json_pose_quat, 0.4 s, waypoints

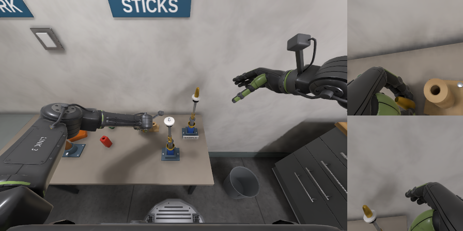R 461 -222 404, 23 63 -74, 94 -34 0, 96, tips 15 -12 123, 21 106 124, 4 106 125, -13 107 122, -28 104 102. L 553 186 19, 0 0 -100, -77 -64 0, 12, tips 16 -33 124, 24 -60 126, 7 -60 125, -10 -40 59, -21 -40 54. Base. Head 0 49. Camera 102 -1 674, 66 0 -75, 0 -100 0
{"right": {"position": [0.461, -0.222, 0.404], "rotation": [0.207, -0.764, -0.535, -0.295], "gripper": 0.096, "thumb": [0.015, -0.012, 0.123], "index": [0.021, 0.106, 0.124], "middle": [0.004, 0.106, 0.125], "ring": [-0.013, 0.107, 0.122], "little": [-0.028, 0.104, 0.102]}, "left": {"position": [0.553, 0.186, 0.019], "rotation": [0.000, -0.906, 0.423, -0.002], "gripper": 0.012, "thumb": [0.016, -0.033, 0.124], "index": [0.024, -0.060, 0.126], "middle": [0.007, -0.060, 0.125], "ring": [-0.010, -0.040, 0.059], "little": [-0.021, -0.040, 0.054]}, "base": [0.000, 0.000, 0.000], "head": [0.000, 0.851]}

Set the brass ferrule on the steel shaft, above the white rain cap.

{"left": {"position": [0.546, 0.180, 0.054], "rotation": [0.001, -0.904, 0.427, -0.002], "gripper": 0.000, "thumb": [0.016, -0.041, 0.122], "index": [0.023, -0.056, 0.124], "middle": [0.006, -0.055, 0.123], "ring": [-0.010, -0.042, 0.057], "little": [-0.021, -0.041, 0.052]}, "head": [0.002, 0.850]}
